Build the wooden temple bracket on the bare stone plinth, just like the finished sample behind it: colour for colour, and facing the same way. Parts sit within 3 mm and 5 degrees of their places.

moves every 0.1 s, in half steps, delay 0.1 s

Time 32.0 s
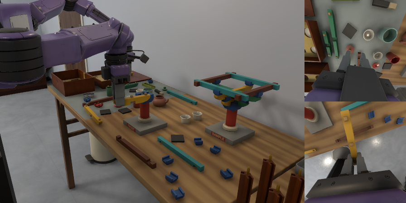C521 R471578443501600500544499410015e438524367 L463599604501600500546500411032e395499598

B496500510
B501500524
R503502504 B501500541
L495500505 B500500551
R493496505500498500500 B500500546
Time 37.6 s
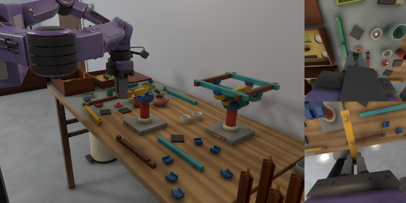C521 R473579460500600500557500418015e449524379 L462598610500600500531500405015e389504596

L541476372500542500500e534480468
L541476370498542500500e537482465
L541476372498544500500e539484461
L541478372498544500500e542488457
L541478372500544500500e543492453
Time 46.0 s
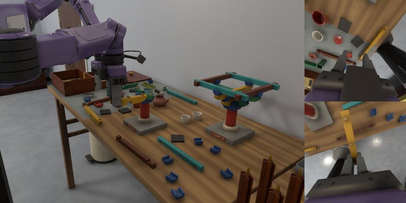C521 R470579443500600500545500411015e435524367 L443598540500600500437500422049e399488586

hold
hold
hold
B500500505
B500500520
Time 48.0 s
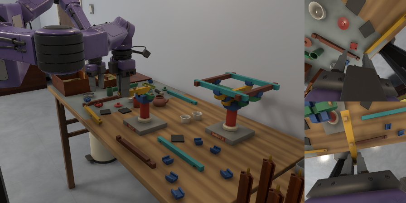C521 R475579468499600500557500418015e455524390 L432607555500600500448500414049e387493592

R529500619e537506614 L499568508
R526506610500498498500e528510611 L500540502
R525512598 L498518498
R519526571
R510538544
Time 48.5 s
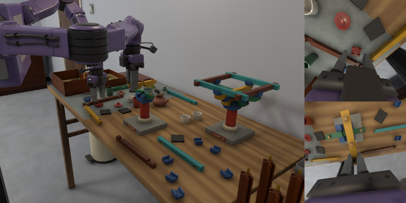C521 R481580491499600499557500418015e461525410 L432618557500600500449500414049e391499592

R504534517
hold
hold
hold
hold
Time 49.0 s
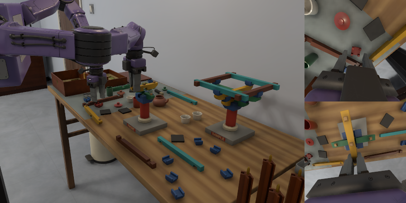C521 R482585496500600500557500418015e461527415 L432618556500600500448500414049e391498592

L500500502
R500502500
R500506498 L500500500
R500510498
R500512498
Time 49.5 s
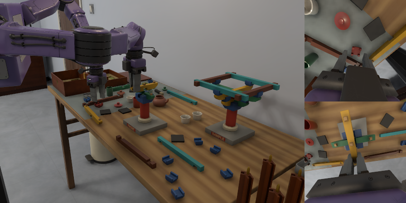C521 R482585496500600500557500418015e461528415 L432618557500600500449500414049e391498592

R500512500
R498514500
R498514500
R500514500
R500512500
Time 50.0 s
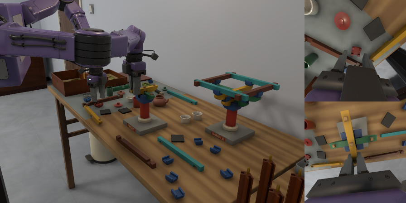C521 R482589496500600500558500418015e461529415 L432618557500600500449500414049e391499592

R500514500
R500520500e498518500
R502500500
hold
hold
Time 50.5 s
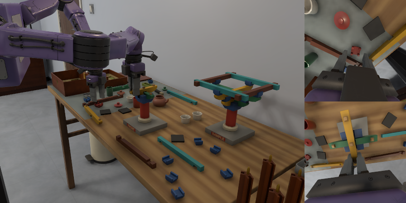C521 R482589496501600501558500418015e461530415 L431618556500600500448500414049e391499592

hold
hold
hold
hold
R500492498
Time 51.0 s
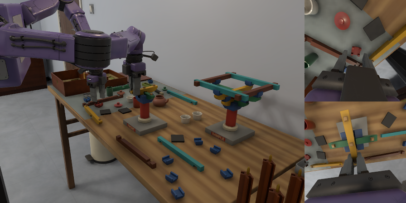C521 R482589496500600500558500418015e461530415 L432618557500600500449500414049e391499592

R501484496
R501478496
R499478496
R498484498
hold
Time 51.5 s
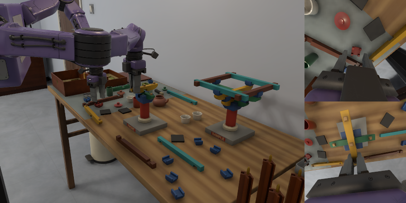C521 R482585496500600500557500418015e461528414 L432618557500600500449500414049e391499592

hold
hold
hold
R502502502500500502500
R502506502499500504500
R502512502
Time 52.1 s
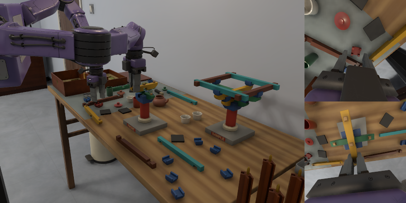C521 R482585496499600499557500418015e461528415 L432618557500600500449500414049e391499592

R500514500
R500514500
R500514500
R500514500
R500514500
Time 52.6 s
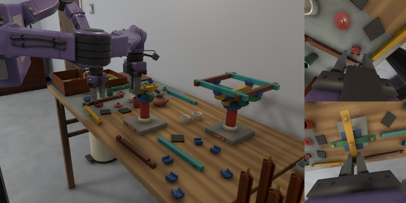C521 R483588496498600499558501418015e461529415 L432618557500600500449500414049e391499592

R500512500
R500514500
R498514500
R498514500
R500510500
